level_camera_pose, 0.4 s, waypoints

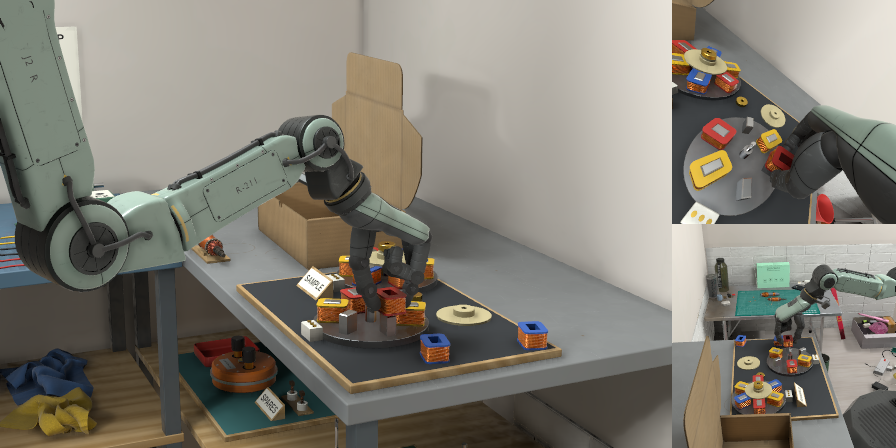R 73 473 1419, 1 100 0, 92 -1 39, 15, tips 20 33 148, 20 80 150, 8 53 76, -13 52 68. Camera 550, 0 25 97, 100 0 0
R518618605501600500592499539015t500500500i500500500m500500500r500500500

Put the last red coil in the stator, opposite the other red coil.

R518618605500600500592500539000t502515496i503484496r500499500
